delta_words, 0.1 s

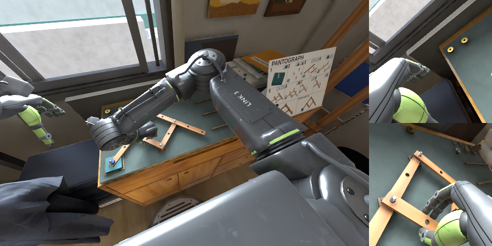R -160 450 278, -2 100 3, 42 -2 91, 21, tips 15 28 124, 24 64 126, 5 64 125, -10 40 59, -21 39 54. L -384 290 222, 0 100 0, 36 0 -93, 96, tips 15 12 123, 21 -106 124, 4 -106 125, -13 -107 122, -28 -104 102. Base. Head -21 51. Camera 496, 0 78 63, 100 0 0

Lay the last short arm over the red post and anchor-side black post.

R right 0 open 9t500496500i500505500m500506500r500500503l500500503 L right 0 B500500500 E501500
